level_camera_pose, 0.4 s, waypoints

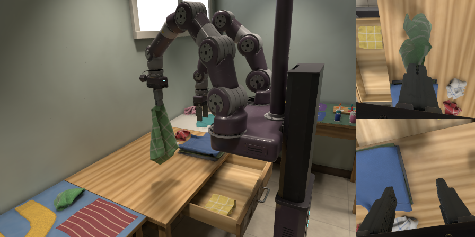R 104 410 1206, 0 100 0, -55 0 -84, 59. L -108 278 1061, 0 100 1, -71 0 70, 2. Base. Camera 1485, -2 32 95, 100 7 0
R526602552500600500445500416059 L473569515500600501429500570002 B500500500

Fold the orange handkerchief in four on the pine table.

L473569515500600501429499570000
